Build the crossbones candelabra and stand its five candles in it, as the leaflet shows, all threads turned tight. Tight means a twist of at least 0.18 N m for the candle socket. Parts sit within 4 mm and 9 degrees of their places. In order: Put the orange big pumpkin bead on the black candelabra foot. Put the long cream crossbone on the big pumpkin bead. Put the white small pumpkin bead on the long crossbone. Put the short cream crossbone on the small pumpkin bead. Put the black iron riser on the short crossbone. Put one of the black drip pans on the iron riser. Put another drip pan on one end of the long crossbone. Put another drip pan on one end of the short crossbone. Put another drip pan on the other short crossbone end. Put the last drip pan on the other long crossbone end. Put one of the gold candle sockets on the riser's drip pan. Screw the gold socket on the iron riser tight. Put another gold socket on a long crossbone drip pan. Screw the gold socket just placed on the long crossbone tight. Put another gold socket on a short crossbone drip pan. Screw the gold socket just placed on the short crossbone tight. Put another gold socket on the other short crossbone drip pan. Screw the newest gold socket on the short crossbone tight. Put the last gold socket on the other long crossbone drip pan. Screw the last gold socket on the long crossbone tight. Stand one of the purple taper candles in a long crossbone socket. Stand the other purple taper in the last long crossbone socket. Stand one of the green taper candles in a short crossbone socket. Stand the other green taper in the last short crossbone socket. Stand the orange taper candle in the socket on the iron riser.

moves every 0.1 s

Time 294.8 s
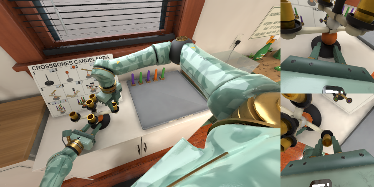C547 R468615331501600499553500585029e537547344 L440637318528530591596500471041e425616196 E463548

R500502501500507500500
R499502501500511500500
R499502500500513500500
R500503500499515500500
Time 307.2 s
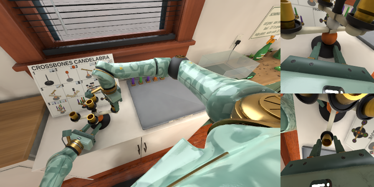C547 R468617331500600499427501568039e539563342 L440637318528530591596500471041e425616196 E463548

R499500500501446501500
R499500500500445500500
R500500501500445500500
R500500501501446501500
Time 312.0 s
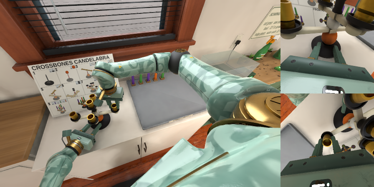C547 R467617331500600500401500517029e539558343 L440636318528530591596500471041e425616196 E463548

R500500501499554500500
R500500501499554499500
R501500502499554499500
R501500502499554499500
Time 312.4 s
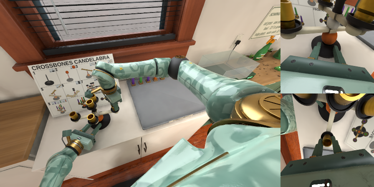C547 R468617331500600499445500584029e539564342 L440637318528530591596500471041e425616196 E463548

R500500502499555499500
R500500502499555499500
R500500502499550500500
R501500502499531500500
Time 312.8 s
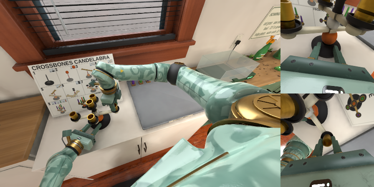C547 R468617331500600500518500598029e539570340 L440637318528530591596500471041e425616196 E463548

R501500502499511500500
hold
hold
R500500502500500500510
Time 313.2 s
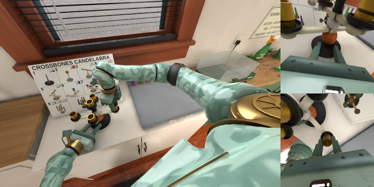C547 R468617331500600500522500597029e539570339 L440637318528530591596500471041e425616196 E463548

hold
R500500501499499500500
hold
R500501500500487500500
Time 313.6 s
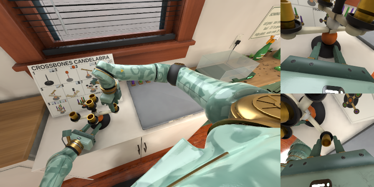C547 R468617331500600499522501597039e539570339 L440636318528530591596500471041e425616196 E463548

R500501500500466500500
R499500500500452500500
R499500500501447500500
R500500500501446501500
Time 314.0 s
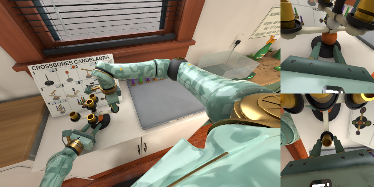C547 R467617331500600500450500587039e539565341 L440636318528530591596500471041e425616196 E463548

R500500500500447501500
R500500500500447500500
R500500501500447500500
R499500501500447501500
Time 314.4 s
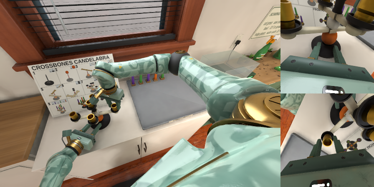C547 R468617331501600499406501533039e539559343 L440636318528530591596500471041e425616196 E463548

R499500501501447501500
R500500500501446501500
R500500500500446500500
R499500501500447500500
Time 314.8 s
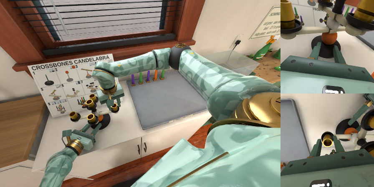C547 R468617331501600499416500445039e538553343 L440636318528530591596500471041e425616196 E463548

R499500501500447501500
R500500500500447501500
R500500500501447501500
R499500500501447501500
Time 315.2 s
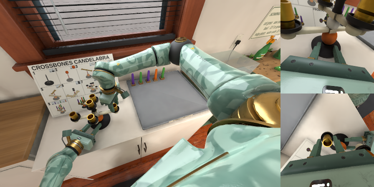C547 R467617331500600500482500402039e537548344 L440636318528530591596500471041e425616196 E463548

R500500500500447500500
R500500501500447500500
R500500501500447501500
R500501500500446501500
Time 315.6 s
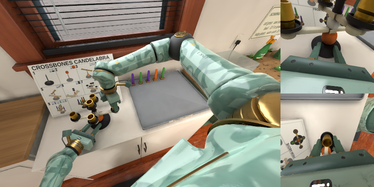C547 R468617331500600499550499413039e536544344 L440636318528530591596500471041e425616196 E463548

R500500500501446501500
R499500501501447500500
R499500501500447500500
R499500501500447501500
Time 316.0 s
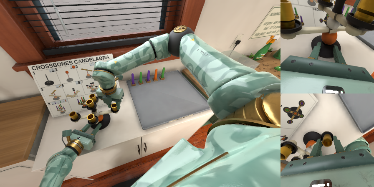C547 R467617331500600499599500487039e535539344 L440636318528530591596500471041e425616196 E463548

R500501500500447501500
R500500500501447500500
R500500501501447500500
R500500501500459500500
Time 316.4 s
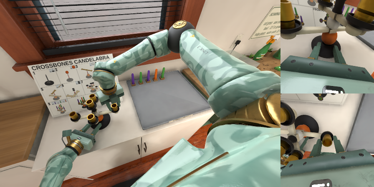C547 R468617331500600500579500561039e534536343 L440636318528530591596500471041e425616196 E463548

R500500501500480500500
R500501500500495500500
hold
hold
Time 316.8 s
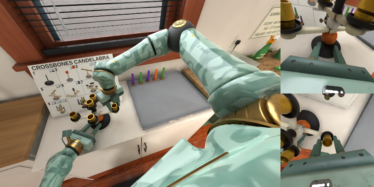C547 R467617331500600499573500569039e533535343 L440636318528530591596500471041e425616196 E463548

R500500501500500500462
hold
hold
hold
R500500501499512500500
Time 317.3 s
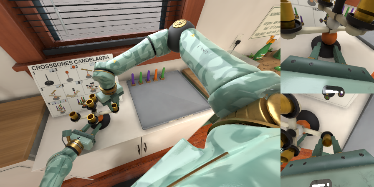C547 R468617331500600500572500569029e533535343 L440636318528530591596500471041e425616196 E463548

R500500500499532500500
R500500501499546499500
R500500501499550499500
R500500501500551500500
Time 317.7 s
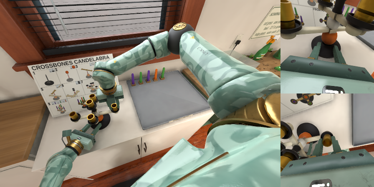C547 R468617331501600499599500515029e534538343 L440636318528530591596500471041e425616196 E463548

R500500501500551500500
R500500501499551500500
R500500501499550499500
R500500501499550499500
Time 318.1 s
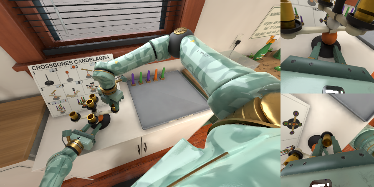C547 R467617331500600499581499442029e535541344 L440636318528530591596500471041e425616196 E463548

R500500501499551499500
R500500501499551499500
R500500501499551499500
R500500501499551499500
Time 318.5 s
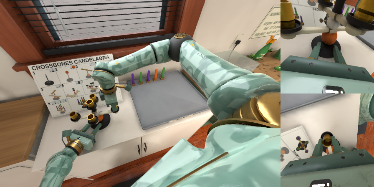C547 R467617331500600500518500402029e536545344 L440636318528530591596500471041e425616196 E463548

R500500501499550499500e504514500
R500500501499550500500
R500500501499551500500
R500500501499552500500
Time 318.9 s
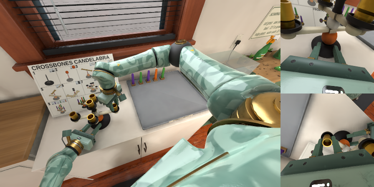C547 R467617331500600500445500417030e537551344 L440636318528530591596500471041e425616196 E463548

R500500501499552499500
R500501501498551500500
R500501501498551500500
R501501501499551500500
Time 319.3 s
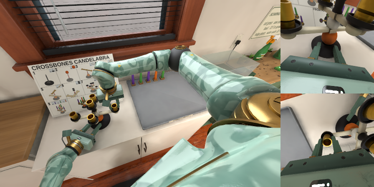C547 R467617331501600499402500480029e538556343 L440636318528530591596500471041e425616196 E463548

R500501501499551500500
R500501501499551500500
R500501501500551500500
R500501500500551500500
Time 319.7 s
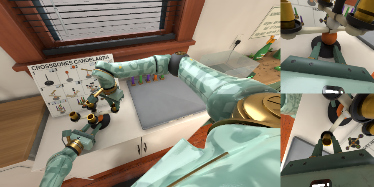C547 R468617332501600499411501545030e539561342 L440636318528530591596500471041e425616196 E463548

R499501500499551500500
R499500500499539500500
R499500501500519500500
hold
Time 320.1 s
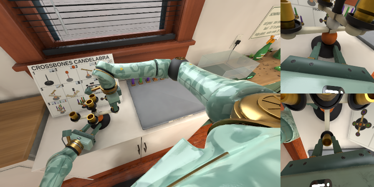C547 R468617331500600499456501590030e539565341 L440636318528530591596500471041e425616196 E463548

hold
R499500501500500500500
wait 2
R499500501500516500500
R499500501500530500500
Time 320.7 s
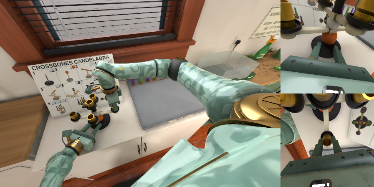C547 R468617331500600499465501594030e539566341 L440636318528530591596500471041e425616196 E463548

R499501501500522500500
R500501501500508500500
hold
hold
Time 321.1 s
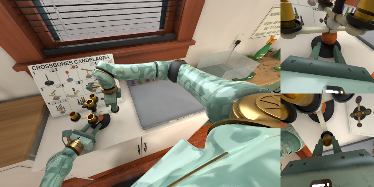C547 R468617331500600500483500599029e539567340 L440636318528530591596500471041e425616196 E463548

hold
R500501501499501500510
hold
hold
hold
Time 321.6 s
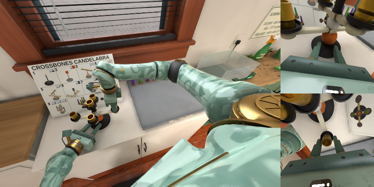C547 R468617331500600499484501599039e539567340 L440636318528530591596500471041e425616196 E463548

R500496501
R500489501500499500500
R500486502500496500500
R501488503500492500500
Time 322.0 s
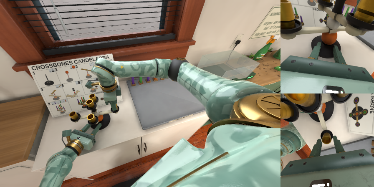C547 R468613331500600499482501598039e539565341 L440636318528530591596500471041e425616196 E463548

R504493505500485501500
R506496508500478502500
R508497510499472502500
R508496510499467502500
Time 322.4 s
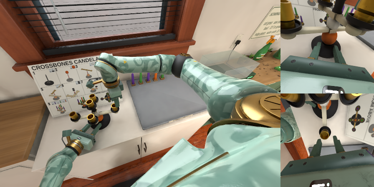C547 R470611334498600498452501588039e543561343 L440636318528530591596500471041e425616196 E463548

R509496511499464503500
R510496512498463502500
R511496512498463502500
R511497512498463501500
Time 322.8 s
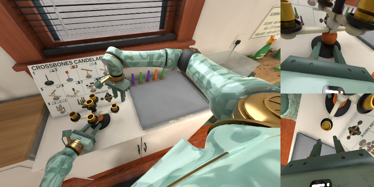C547 R474609339497600494416501555039e549556344 L440636318528530591596500471041e425616196 E463548

R510496512497462501500
R510496513497462501500
R511497513498462500500
R510497514498463500500
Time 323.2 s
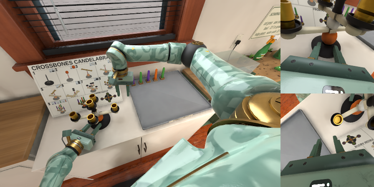C547 R480607344501599488400500493039e551551345 L440636318528530591596500471041e425616196 E463548

R509497515497463499500
R509497516497462499500
R509498517498462499500
R508498518499462498500
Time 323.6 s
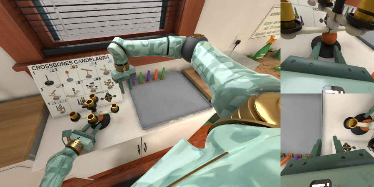C547 R483606350508599486416499446039e549545345 L440636318528530591596500471041e425616196 E463548

R507499519499462497500
R507499520499462497500
R506499521499462497500
R506500523499463497500
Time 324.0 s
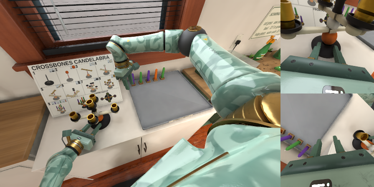C547 R487605360520598493465500406039e545539345 L440636318528530591596500471041e425616196 E463548

R504500524500463497500
R503500525500462497500
R502500526501462497500
R502501527501462497500
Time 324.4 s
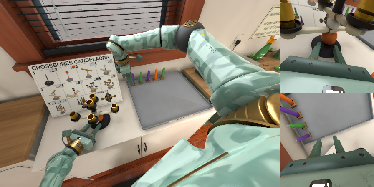C547 R489605370525597505521500402039e541536344 L440636318528530591596500471041e425616196 E463548

R501501528501462497500
R499502528502463498500
R499501528503463498500
R499501528503463498500
